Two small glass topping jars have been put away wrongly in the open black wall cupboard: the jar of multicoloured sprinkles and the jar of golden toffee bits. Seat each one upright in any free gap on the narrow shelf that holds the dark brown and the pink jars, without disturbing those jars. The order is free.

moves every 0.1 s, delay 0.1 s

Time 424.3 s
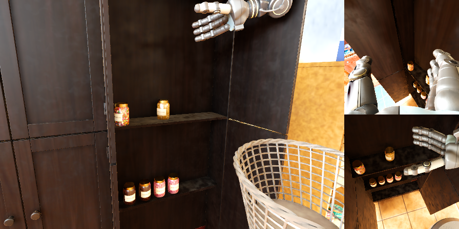C513 R525457444403522507512521597152t500408676i530590678m500590678r470590678e629349379

hold
R498502500501499499500t500503500i500497500m500497500r500497500
R495505501504497497500t500507500i500493500m500493500r500493500
R490509503507494494500t500510500i500490500m500490500r500490500
R487511504510491492500t500510499i500490499m500490499r500490499
R486512504511490491500t500509499i500490499m500490499r500490499
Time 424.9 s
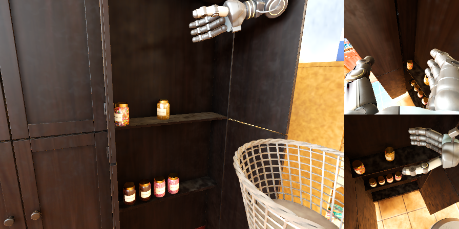C513 R522460445404529502505512599138t500418676i530579678m500579678r470579678e626350381

R486512504512490490500t500507500i500490500m500490500r500490500
R486511503513489490500t500507500i500490500m500490500r500490500
R487511503513489490500t500507500i500489500m500489500r500489500
R488511504513489489500t500507500i500489500m500489500r500489500
R488509503513489489500t500508499i500489500m500489500r500489500
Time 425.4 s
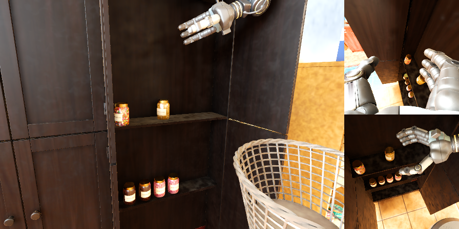C513 R516466446410544492488492599113t500428676i530564678m500564678r470564678e621352383

R488509502513489490500t500508499i500489500m500489500r500489500
R488509502513489490500t500509499i500495500m500495500r500495500
R488509503513489490500t500509500i500495500m500495500r500495500
R488508503513489490500t500510500
R489509502514490489500t500502500
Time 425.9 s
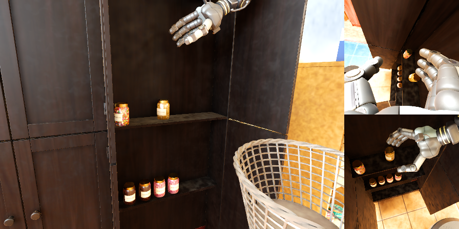C513 R509472448424563487463473589088t500441676i530552678m500552678r470552678e614355383

R489509502514490489500t500512500i500492500m500492500r500492500
R488509501513489490500t500501500i500499500m500499500r500499500
R488509501513489490500t500503500i500501500m500501500r500501500
R488509502513489489500
R489508501513489489500t500501500
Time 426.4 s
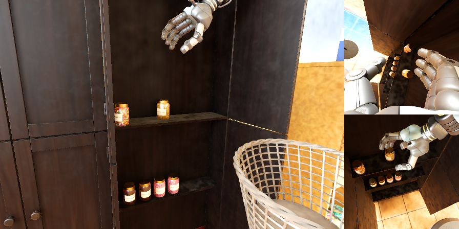C513 R504477449440579490440464571081t500446676i530550678m500550678r470550678e606358381

R489508501513489490500e480508488
R489509501513489490500
R488509501513489490500
R488510501514489490500
R489510501514490490500
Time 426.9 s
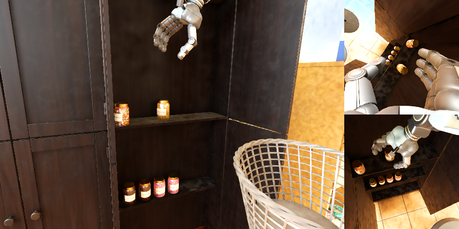C513 R498482450457590499421462548081t500446676i530551678m500551678r470551678e596363375

R489510501513490490500
R489510501513489490500
R489511502513489489500
R489512502514489489500
R489512502514489490500
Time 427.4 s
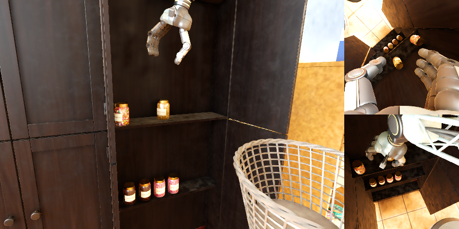C513 R493488451473595513407471523081t500446676i530551678m500551678r470551678e584369368

R490513503513489490500
R491513505513489490500
R490514505514489490500e476521479
R491516504514489490500e476522477
R491517505514489490500
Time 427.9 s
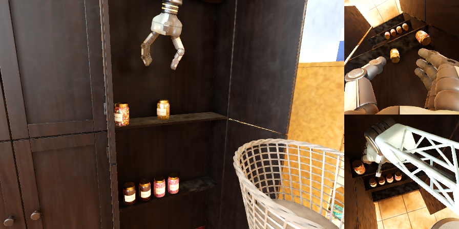C513 R489495454486594531401486498081t500446676i530551678m500551678r470551678e573379359

R492518508513489490500
R493523513512490491500
R494529517510492493500
R497534526507495495500
R503538534
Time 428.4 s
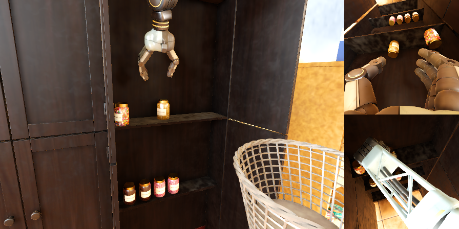C513 R485508462493588546402502481081t500446676i530551678m500551678r470551678e561392356

R509537537
R513533535
R514526529e494512523
R513521524e496509519
R510516519e497507515
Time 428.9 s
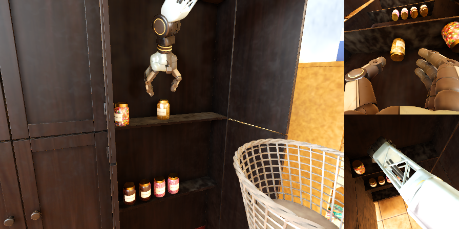C513 R490522477494588547402503481081t500446676i530551678m500551678r470551678e557399367

R508511514
R505506508
R502502503
hold
hold
R500501501
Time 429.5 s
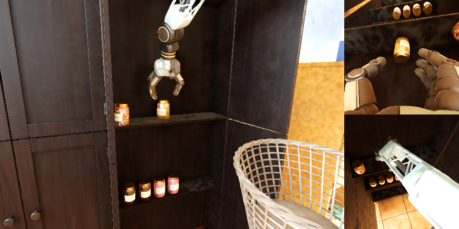C513 R493527483493588547402503481081t500446676i530551678m500551678r470551678e556402372

R499508506
R499516512
R499525517
R498529518
R497529515500500501500
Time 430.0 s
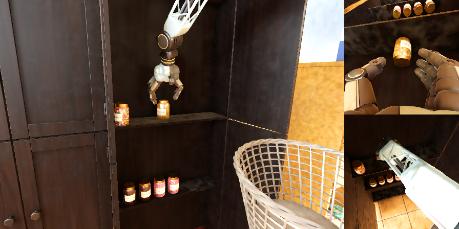C513 R493536489494588547402503481081t500446676i530551678m500551678r470551678e553409379

R498526511
R499519508
R499513505
R499507502
hold
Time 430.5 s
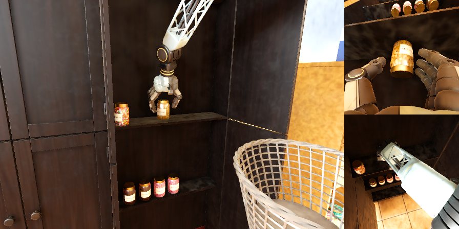C513 R492545492493588547402502481081t500446676i530551678m500551678r470551678e551415383

hold
hold
Rt500502500i500498500m500498500r500498500
Rt500505500i500495500m500495500r500495500
Rt500509500i500491500m500491500r500491500
Rt500511500i500489500m500489500r500489500
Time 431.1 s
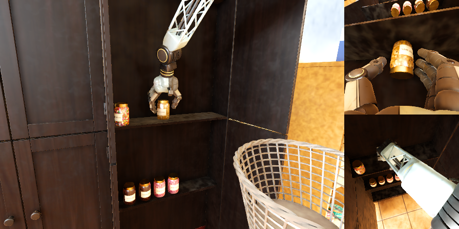C513 R492545492493588547402502481073t500450676i530546678m500546678r470546678e551415383

Rt500512500i500489500m500489500r500489500
Rt500512500i500489500m500489500r500489500
Rt500512500i500489500m500501500r500489500
Rt500505499i500499500m500497499r500499500
Rt500511497i500499499m500492498r500498499
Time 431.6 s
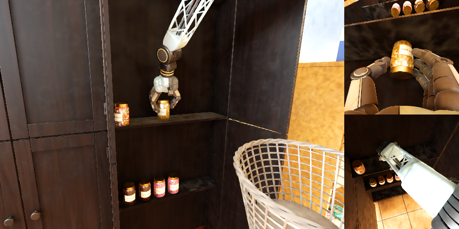C513 R492545492493588547402502481058t500460676i530533678m500542678r470536679e551415383

Rt500516495i500498498m500486497r500494497
Rm500487498r500493498
Rt500517496i500494499m500484498r500490498
Ri500496500
hold
Rm500484497
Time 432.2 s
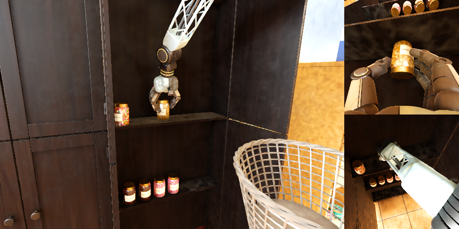C513 R492545493493588547402502481056t500462676i530527676m500541678r470535678e551415384

R500499499
R502492496
R506485491
R515483480
R526488469
R534494462t500517496i500499500m500484497r500489498
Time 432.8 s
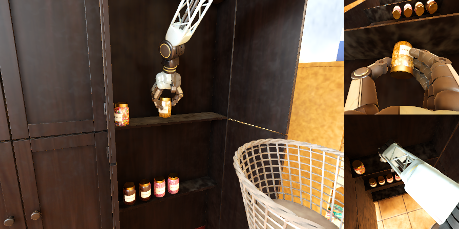C513 R498540485493588547402502481054t500462676i530527676m500540678r470536678e554407377

R539497459e511474467
R541502459500501499500e510478468
R542507461500502499500e509482473
R542518467500503500500e505491482
R541529475499503500500e499500492
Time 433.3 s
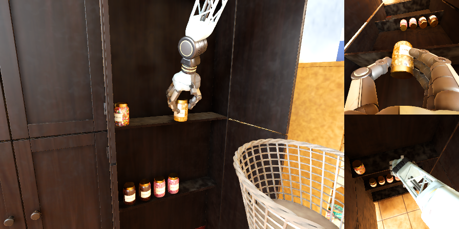C513 R518543465493588547401502483054t500463676i530526676m500540678r470536678e559395364

R536540485499503499500e493512506
R531546496e488520517
R526552503499502499500
R523552508499503500500
R522553509499503500500
